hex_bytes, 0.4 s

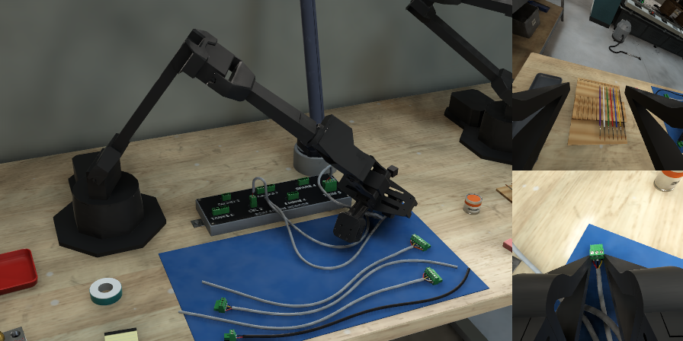R 274 774 1123, 42 77 48, 75 0 -66, 15. L 697 592 1227, 10 55 -83, -90 -31 -31, 66. Camera 785, 1 52 85, 100 -1 0

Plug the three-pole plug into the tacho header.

82E8347EC8297CB7D1EF88027FA800800800800000
